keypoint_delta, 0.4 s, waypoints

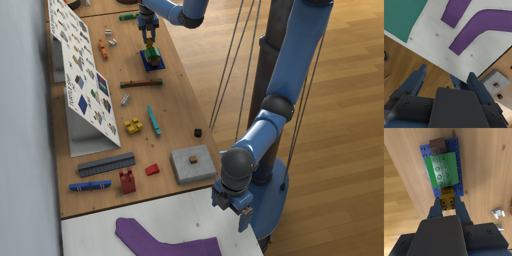R -184 1172 1683, 0 100 -1, -96 0 -27, 30. L 122 996 617, 0 100 0, -64 0 77, 94. Base. Camera 1258, 1 73 69, 100 -2 0

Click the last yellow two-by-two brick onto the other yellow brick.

R500516500470499492528499509 L500500500 B500500500
